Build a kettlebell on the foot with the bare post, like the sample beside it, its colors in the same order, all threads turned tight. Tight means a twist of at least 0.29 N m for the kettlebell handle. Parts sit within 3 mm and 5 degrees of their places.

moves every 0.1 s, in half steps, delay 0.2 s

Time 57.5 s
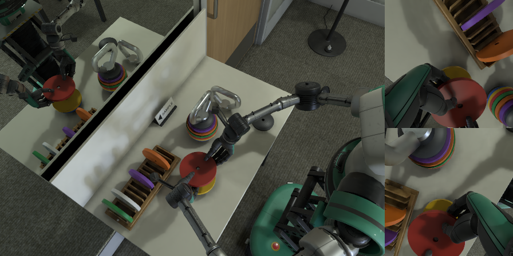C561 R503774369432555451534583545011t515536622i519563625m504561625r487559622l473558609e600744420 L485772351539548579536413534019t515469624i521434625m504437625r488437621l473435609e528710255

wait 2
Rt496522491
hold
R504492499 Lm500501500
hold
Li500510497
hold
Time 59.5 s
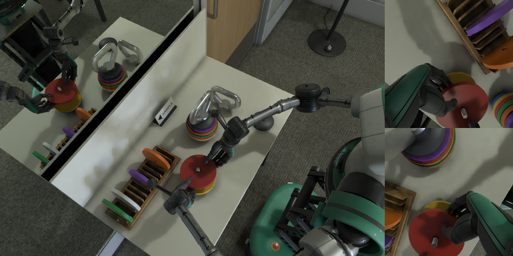C561 R503779369433555450534582545020t515533623i520570626m504566626r487564622l473561609e600746419 L482778346539548579537414534025t515472624i521432625m504432626r488434621l473432609e529712254

R504544501 L462472462490496512500i500498501
R507546503m500497499e508512500 L439456457482492522500i500496502
R507530505 L420446452475488529500
R512514510i499497499r500498500 L405440453470486536500
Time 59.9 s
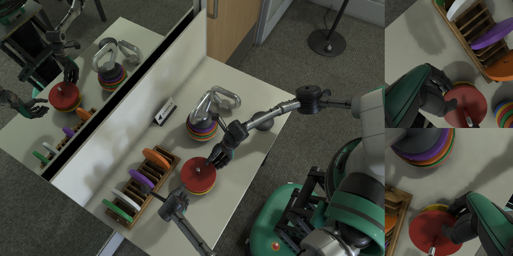C561 R504787369433555451534582545017t515533623i520565625m504564625r487563622l473562609e602749419 L473773338532556576543420541022t515472624i521436625m504434625r488434621l473432609e530709253

R519506515i499498499r500498500 L400440456465484541500
R524496520 L399444460462482546500
R528492521 L400452466462480548500
R533484522t500499500i501500500m500498499r500503500l500503500e527510521 L401468472462480548500e480478547
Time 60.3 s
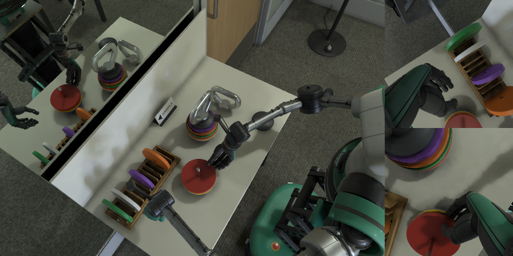C561 R507789372433555451534582545017t515533623i519564625m504565625r487562622l473562609e605750422 L452762328506577563556445562023t515472624i521435625m504434625r488434621l473432609e528705256

R531472525t500497501i502501501m500502501r500505500l500506500e527516513 L402484476462478548500
R515444526502500500500r500504500e512514498 L409506483464480548500
R499424525504500499500t500497501m500502501e491496496 L419528491468482545500
R489422518504500499500t500498501i501501500 L440544497474486534500
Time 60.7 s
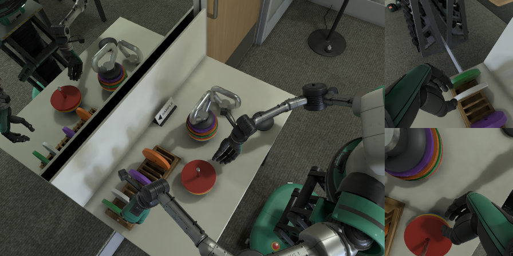C561 R512785377433555451535582545018t515531623i520565625m504564625r487565622l473566610e609752425 L433757322475587543558478578023t515472624i521435625m504434625r488434621l473432609e525702263

R489438514504500499500 L462546501482490524500
R493464505 L484530503
L496512503497498507500
hold
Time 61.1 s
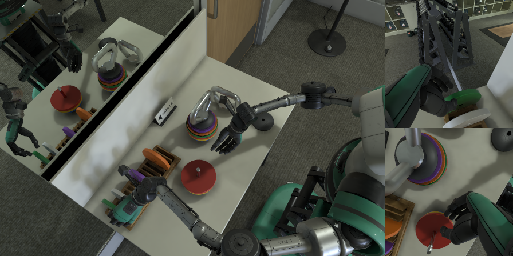C561 R510771380433557452535581547022t515528624i521565625m504565625r487566622l473567610e606748424 L421766321454585526553503585023t515472624i521435625m504434625r488434621l473432609e521706276

hold
hold
hold
L500502500
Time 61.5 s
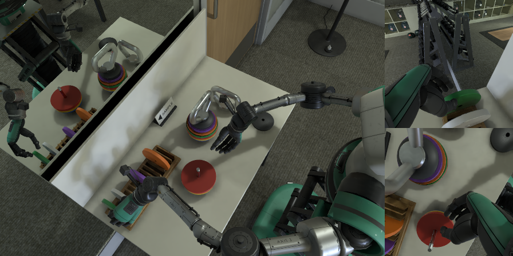C561 R511770380433557452535581547022t515528624i521566625m504565625r487566622l473567610e606748424 L421765321452584526553504585023t515472624i521435625m504434625r488434621l473432609e521706277

R498502500 L498502500
R496504501 L498502500
hold
hold
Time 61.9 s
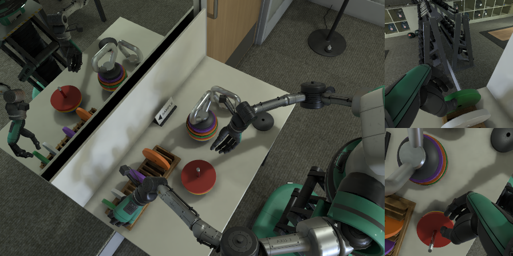C561 R510771380433557452535581547022t515528624i521566625m504565625r487566622l473567610e606748424 L421766321452584526553504585023t515472624i521435625m504434625r488434621l473432609e520706277

hold
L498510500500498498500m500499500r500502500l500502500
L494524501t501492498i500504499m500501500
L493538503502500498500t500498500i500502500
L491546506502500498500t501493498i500504499
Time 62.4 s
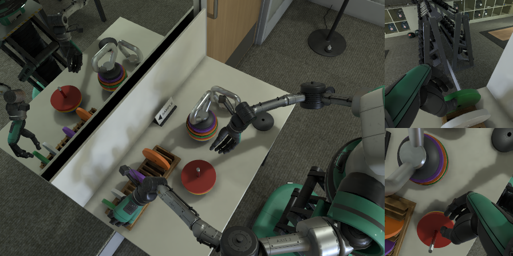C561 R510771380433557452535581547022t515528624i521566625m504565625r487566622l473567610e606748424 L420768321453585525552504585023t515472624i521435625m504434625r488435621l473433609e520707279

L489554506t501484495i500508498m500504499
L489556506t500500501i501500500m501500500
L489554504t500495499i500503499m500501499r500505500l500505500
L491552506t500492497i500507498m500502499
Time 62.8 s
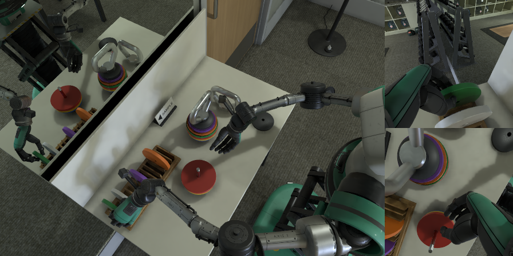C561 R510771380433557452535581547022t515528624i521566625m504565625r487566622l473567610e606748424 L418777323454585526552502585011t516463622i521439625m504437624r488436621l473434609e519713284

L493540503t500493498i500504499m500501500e501520528
L494528503t500496499m500501501r500501500l500502500
L496514503t500497500
L500506500t499500500i500500501l500502500
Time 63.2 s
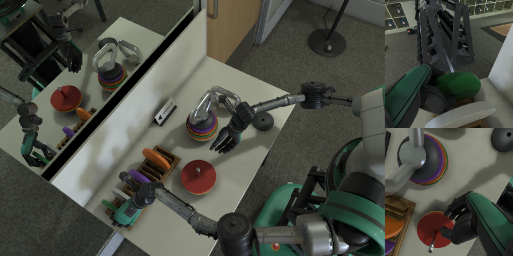C561 R510771380433557452535581547022t515528624i521566625m504565625r487566622l473567610e606748424 L417787324454585526552502585009t516463622i521441624m504438624r487439621l473438609e520718290

R500500500 Lt498502501i500499501
Lt497503501m500499500l500501500
Rt500497500i500502500m500503500r500503500l500503500 Lt497501500i500501499
Rt500492500i500508500m500509500r500508500l500509500 Lt499498500m500500499
